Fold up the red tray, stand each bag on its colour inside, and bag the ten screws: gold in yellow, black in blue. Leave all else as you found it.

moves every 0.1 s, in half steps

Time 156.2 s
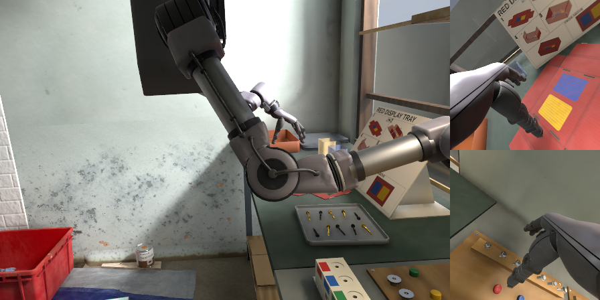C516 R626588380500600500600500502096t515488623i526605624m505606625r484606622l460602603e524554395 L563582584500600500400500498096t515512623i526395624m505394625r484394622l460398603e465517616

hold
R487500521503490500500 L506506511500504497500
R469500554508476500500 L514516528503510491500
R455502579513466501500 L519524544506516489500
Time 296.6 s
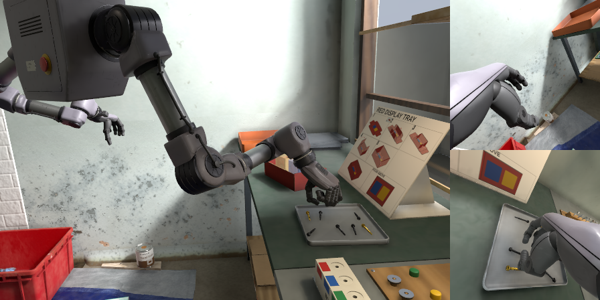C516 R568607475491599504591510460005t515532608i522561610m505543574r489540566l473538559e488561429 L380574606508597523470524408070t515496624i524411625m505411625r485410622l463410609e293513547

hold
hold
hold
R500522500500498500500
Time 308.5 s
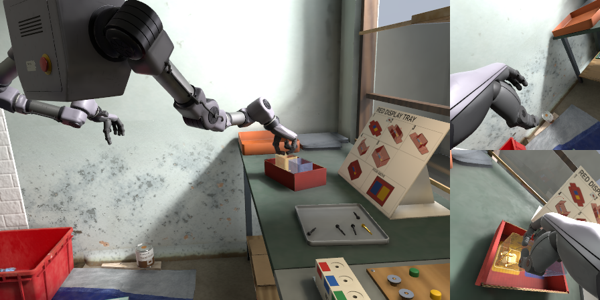C516 R559595572500600500599500513000t515535608i522556609m505544564r488542558l473539553e484539506 L380574606507597523470524408070t515496624i524411625m505411625r485410622l463410609e293513547

Rt500497500m500499507r500499506l500499505
Rm500500506r500499505l500499504
R501492490r500499504
R508478472501502499500m500500503l500500502
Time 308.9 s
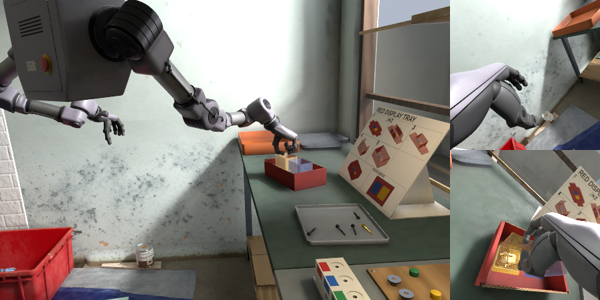C516 R559594571500600500599500513005t515532608i522561609m505543573r489540565l473537558e483540505 L380574606507597523470524408070t515496624i524411625m505411625r485410622l463410609e293513547

R518474445500504497500r500500501
R528484415499506496500r500500501
R532494399499508496500
R536498392499510496500
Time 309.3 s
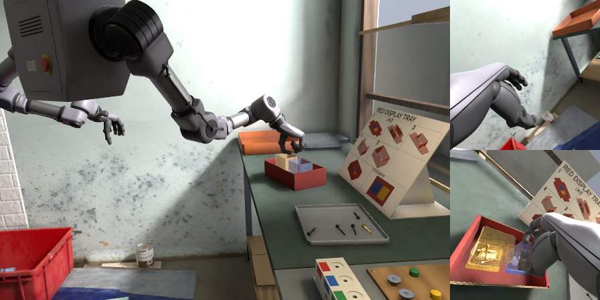C516 R564591556503600500600497509005t515532608i522561609m505543574r489540566l473538559e482549495 L380574606508597523470524408070t515496624i524411625m505411625r485410622l463410609e293513547

R535498391500510494500
R535498394500508494500
R535500394499508496500
R535500394499508496500
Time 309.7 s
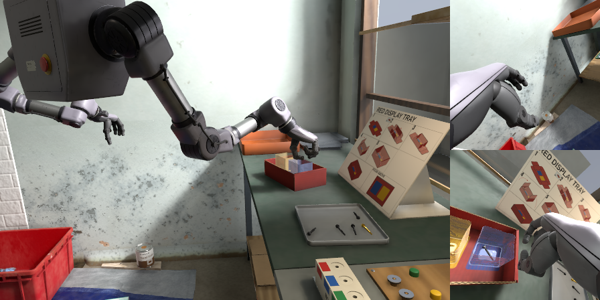C516 R572590533506600500600494502005t515532608i522561609m505543574r489540566l473538559e484557479 L380574606508597523470524408070t515496624i524411625m505411625r485410622l463410609e293513547

R535506397499508496500
R533514398500508494500
R533522398501508496500
R532528399500508497500
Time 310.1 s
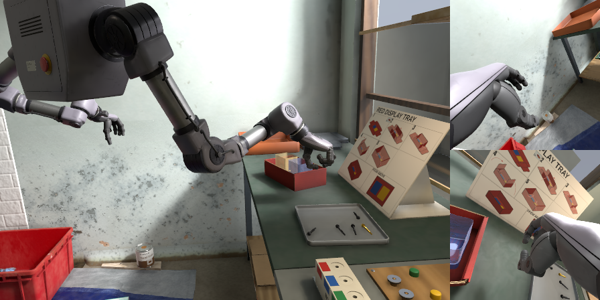C516 R579593512510600500599490497005t515532608i522561609m505543574r489540566l473538559e488562461 L380574606508597523470524408070t515496624i524411625m505411625r485410622l463410609e293513547

R532534402499508496500
R532536405499508496500
R530536404500508494500
R530534404500508494500
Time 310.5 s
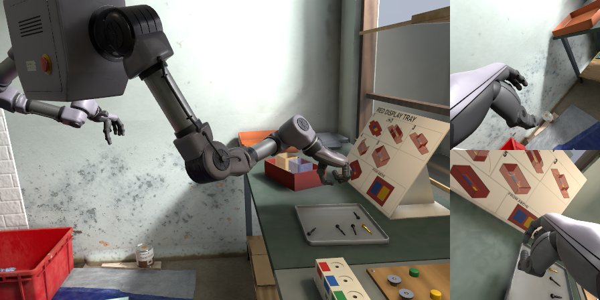C516 R586600492512599499599488491005t515532608i522561609m505543574r489540566l473538559e492561443 L380574606508597523470524408070t515496624i524411625m505411625r485410622l463410609e293513547

R530536404500508494500
R533536404500508497500
R526530419500506497500
R512514459
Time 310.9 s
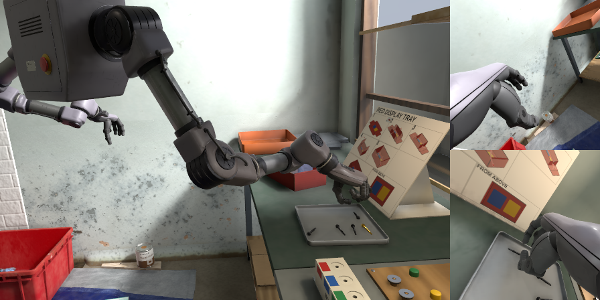C516 R592607472515599498598485486005t515532608i522561609m505543574r489540566l473538559e494558428 L380574606508597523470524408070t515496624i524411625m505411625r485410622l463410609e293513547

R501504490
hold
hold
R501522501499506493500
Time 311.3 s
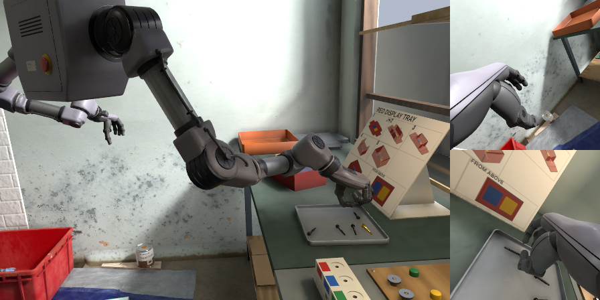C516 R592607471515599498598485486005t515532608i522561609m505543574r489540566l473538559e494558427 L380574606507597523470524408070t515496624i524411625m505411625r485410622l463410609e293513547

R501542504499512490500
R497546506499510493500
R499532504
R500516500
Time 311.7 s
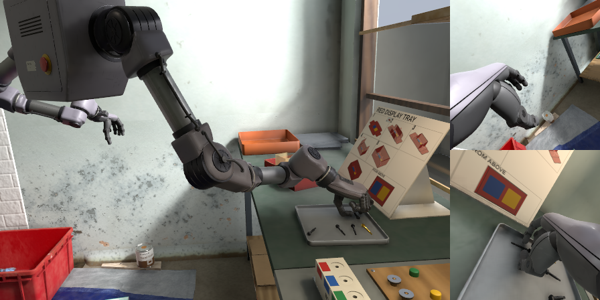C516 R593615472520598496596480480005t515532608i522561609m505543574r489540566l473538559e492560433 L380574606507597523470524408070t515496624i524411625m505411625r485410622l463410609e293513547

hold
hold
Rt500501501i500499500
Rt500504501i500496500
hold
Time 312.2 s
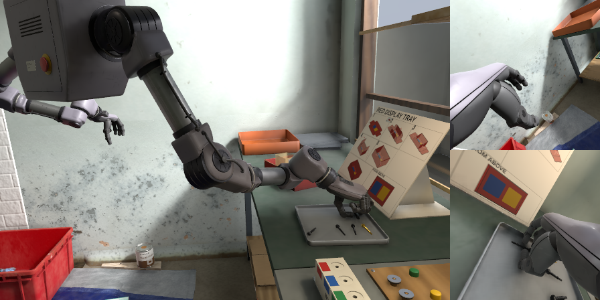C516 R593615472520598496596480480002t516534608i522560609m505543574r489540566l473538559e492560434 L380574606507597523470524408070t515496624i524411625m505411625r485410622l463410609e293513547

Ri500496500
Rt500502500i500495500
Rt500502500
Rt500503500i500495500
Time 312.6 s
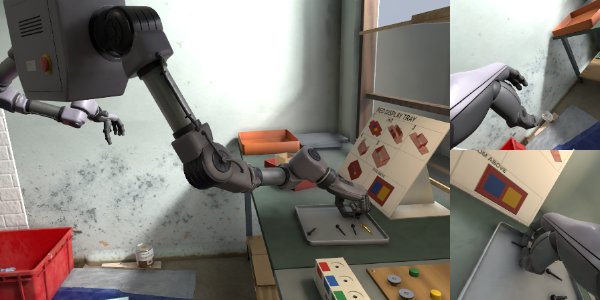C516 R593616472520598496596480480000t516538608i522555609m505543574r489540566l473538559e492560434 L380574606507597523470524408070t515496624i524411625m505411625r485410622l463410609e293513547

Ri500501500
R500500500t500499500i500499500
R500494500t501502499i500497498m500500499r500500499l500500499
R501482499i500496498m500500497r500500497l500500497
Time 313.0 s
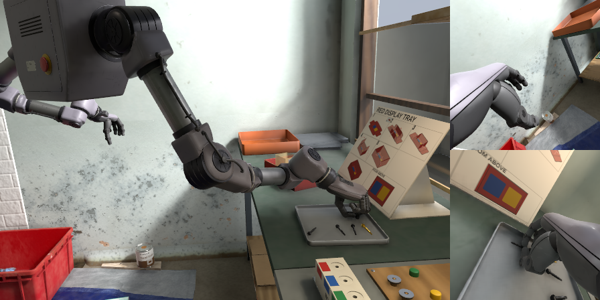C516 R593615472520598496596480480000t516538608i521553609m505543574r489540566l473538559e492560433 L380574606507597523470524408070t515496624i524411625m505411625r485410622l463410609e293513547

R501468499t501504498i500496498
R501460499i499495498m500500497r500500497l500500498
R500470500t501505497i500495497m500500497r500500497l500500498
Rt501506497i500494496m500500497r500500497l500500498
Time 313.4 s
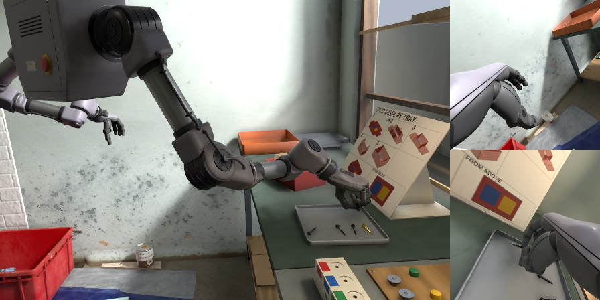C516 R593609472520598496596479480000t516538608i521553610m505543570r489540562l473538556e493559431 L380574606507597523470524408070t515496624i524411625m505411625r485410622l463410609e293513547

Rt501507497m500500497r500500497l500500498
Rm500500497r500501497l500501498
R499498507
R489484540500496503500m500500497r500501498l500501498
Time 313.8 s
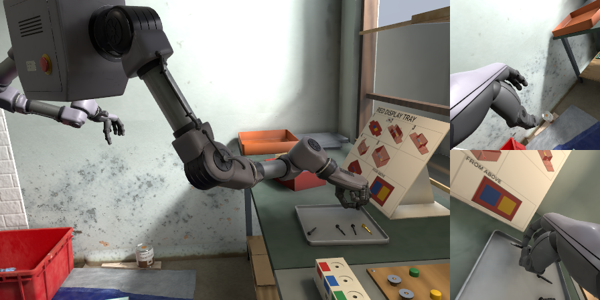C516 R593609472520598496596480480000t516538608i521553609m505543566r488541558l473539553e493559431 L380574606507597523470524408070t515496624i524411625m505411625r485410622l463410609e293513547

R478470577500490506500
R472462596501488507500
R470462599500488508500m500501498r500501499l500501499
R471462595500488508500
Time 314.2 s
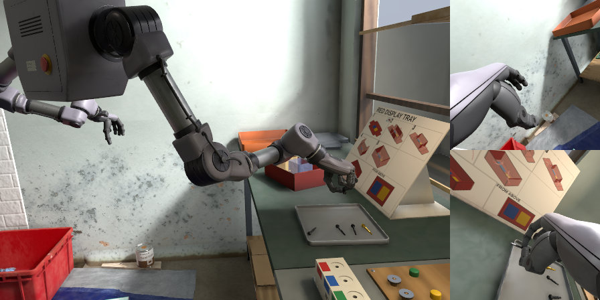C516 R587602490516599498598484488000t516538608i521553609m505544564r488541557l472539552e491561443 L380574606507597523470524408070t515496624i524411625m505411625r485410622l463410609e293513547

R471460598500488508500
R470460599500488508500
R471464598500488508500
R471468598501488507500
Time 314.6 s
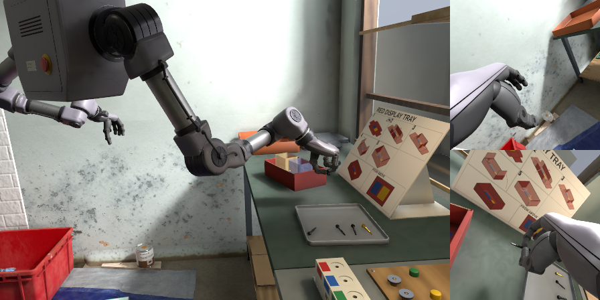C516 R581594510510599499599490496000t516538608i521553609m505544563r488542556l472540551e489561460 L380574606507597523470524408070t515496624i524411625m505411625r485410622l463410609e293513547

R471474598501488507500
R470484599500486508500
R470494602500486508500
R470500602500488508500
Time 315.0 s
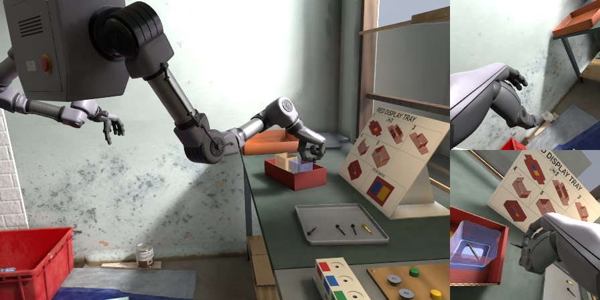C516 R574590531505600499600495506000t516538608i521553609m505544563r488542556l472540551e487557477 L380574606507597523470524408070t515496624i524411625m505411625r485410622l463410609e293513547

R471506598501488507500t501505497i500495497m500501500r500501499
R476516575500490506500t500502499i500498499m500501500r500501500
R483526548501494504500t500499500i500501500m500499500r500499500
R493524521m500499500r500499501
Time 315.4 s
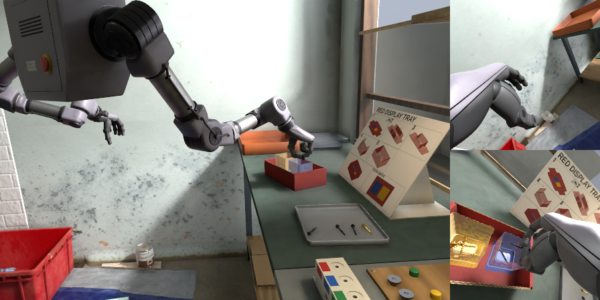C516 R569593547500600500599500512000t516538608i521553610m505545563r488543556l472540551e485552488 L380574606507597523470524408070t515496624i524411625m505411625r485410622l463410609e293513547

R499514507t500498500i500502500
Rt500496500i500505500m500499504r500499504l500499503
R500502500t500494500i501507500m500499507r500499505l500499504
Rt500496500m500499507r500498506l500499505
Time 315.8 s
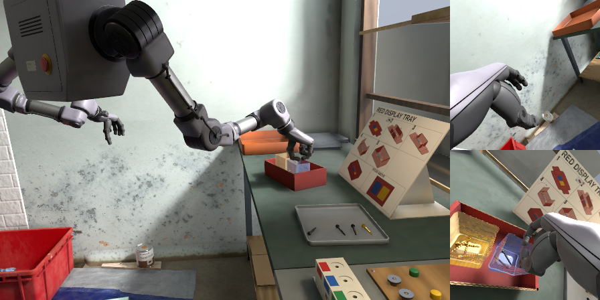C516 R569595548500600500599500512001t516534608i522558609m505543567r488541560l473539554e485552489 L380574606507597523470524408070t515496624i524411625m505411625r485410622l463410609e293513547

Rm500500506r500499505l500499504
R501498496m500501505r500500504l500499504
R501484479
R503472455499502499500
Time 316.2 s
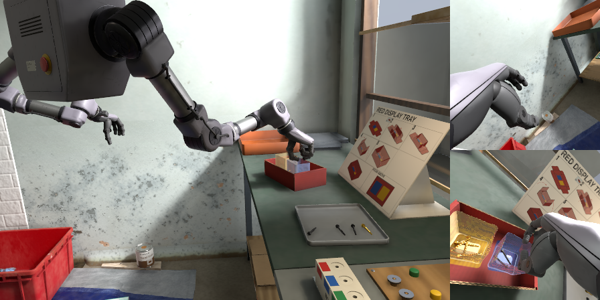C516 R569594547500600501599500512005t515532608i522561609m505543574r489540565l473538559e485553487 L380574606507597523470524408070t515496624i524411625m505411625r485410622l463410609e293513547

R505476421500504497500r500500501
R506490397500504497500
R506500385500504497500
R506504388500506497500
